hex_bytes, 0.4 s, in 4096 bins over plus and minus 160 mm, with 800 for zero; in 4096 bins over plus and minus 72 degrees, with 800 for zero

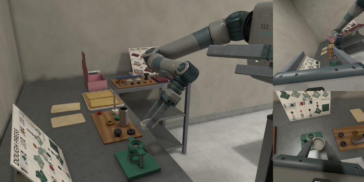R 43 418 820, -61 78 -13, -10 8 99, 55. L 220 106 524, -61 7 79, 73 44 53, 128. Base. Camera 583, 0 33 95, 100 1 0

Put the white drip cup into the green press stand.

5A878EA0D8E08C969D9AD800800800800800800000800800800
